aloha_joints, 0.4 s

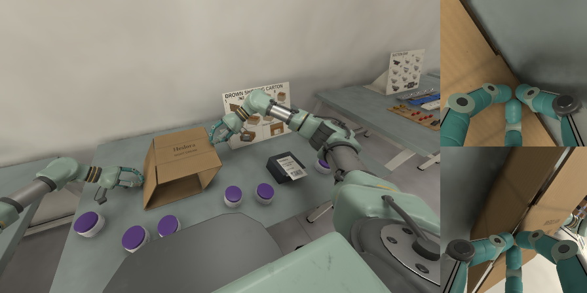R joints 70 47 -67 81 143 -83 -41, 557 -167 160, 1 77 -64, 0 64 77, 5, tips 0 -9 146, 9 6 147, -9 6 147. L joints 67 43 -84 69 146 -71 -65, 559 180 24, 0 -73 -68, 1 68 -73, 6, tips 0 11 147, 9 -6 146, -9 -6 146. Torso joints 314. Base. Head -20 44. Camera 101 -29 592, 67 -25 -70, -35 -94 0
[1.166, 0.753, -1.471, 1.198, 2.556, -1.234, -1.129, 0.04, 0.000, 0.011, 0.147, 0.009, -0.006, 0.146, -0.009, -0.006, 0.146, 1.220, 0.815, -1.172, 1.408, 2.500, -1.457, -0.716, 0.03, 0.000, -0.009, 0.146, 0.009, 0.006, 0.147, -0.009, 0.006, 0.147, 0.314, 0.000, 0.000, 0.000, -0.355, 0.773]

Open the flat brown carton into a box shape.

[1.155, 0.754, -1.467, 1.179, 2.564, -1.250, -1.145, 0.05, 0.000, 0.011, 0.146, 0.010, -0.005, 0.147, -0.010, -0.007, 0.147, 1.286, 0.677, -1.230, 1.501, 2.360, -1.306, -0.548, 0.03, 0.000, -0.008, 0.146, 0.010, 0.005, 0.146, -0.010, 0.006, 0.147, 0.315, 0.000, 0.000, 0.000, -0.355, 0.773]
